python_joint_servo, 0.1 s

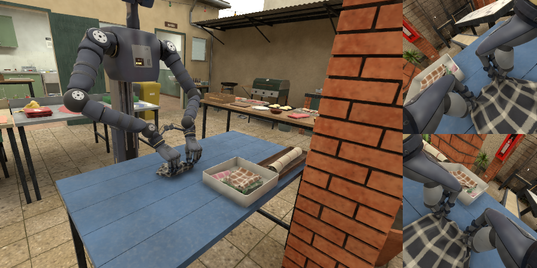R joints 32 36 -80 89 0 -40 82, 485 -116 47, 5 16 -99, 99 12 7, 0, tips 15 36 125, 22 49 125, 3 52 124, -13 47 122, -28 49 109. L joints 32 18 -75 76 10 -38 56, 495 -23 45, -1 -16 -99, -92 38 -5, 0, tips 16 -39 124, 22 -52 126, 4 -51 124, -13 -47 122, -28 -49 109. Torso joints 904. Base. Camera 1106 -750 529, -56 76 -32, 79 61 4
right.servo_j([0.563, 0.634, -1.394, 1.549, -0.007, -0.701, 1.431])
right.gripper.move(0.000)
right.move_thumb(0.015, 0.036, 0.125)
right.move_index(0.022, 0.049, 0.125)
right.move_middle(0.003, 0.052, 0.124)
right.move_ring(-0.013, 0.047, 0.122)
right.move_little(-0.028, 0.049, 0.109)
left.servo_j([0.566, 0.306, -1.306, 1.325, 0.179, -0.663, 0.975])
left.gripper.move(0.000)
left.move_thumb(0.016, -0.039, 0.124)
left.move_index(0.022, -0.052, 0.126)
left.move_middle(0.004, -0.051, 0.124)
left.move_ring(-0.013, -0.047, 0.122)
left.move_little(-0.028, -0.049, 0.109)
torso.move(0.904)
base.move(0.000, 0.000, 0.000)

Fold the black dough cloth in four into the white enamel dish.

right.servo_j([0.572, 0.601, -1.391, 1.467, 0.000, -0.653, 1.421])
right.move_thumb(0.020, 0.077, 0.102)
right.move_index(0.018, 0.026, 0.112)
right.move_middle(0.004, 0.043, 0.119)
left.servo_j([0.585, 0.266, -1.309, 1.223, 0.202, -0.605, 0.952])
left.move_thumb(0.021, -0.077, 0.102)
left.move_index(0.018, -0.026, 0.113)
left.move_middle(0.005, -0.042, 0.120)
